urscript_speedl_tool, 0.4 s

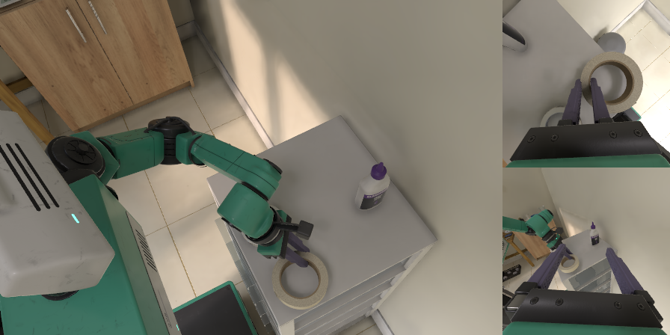R 142 596 17, 1 27 96, 97 25 -8, 80. L 24 823 254, 44 89 -9, -20 0 -98, 16. Camera 879, -9 87 49, 100 10 0

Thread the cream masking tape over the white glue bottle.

speedl(in_tool([0.000, 0.000, 0.000, 0.00, 0.00, 0.00]), a=5) # right
rq_move(0) # right
speedl(in_tool([0.131, -0.123, -0.127, 0.14, 0.01, -0.29]), a=5) # left
rq_move(254) # left
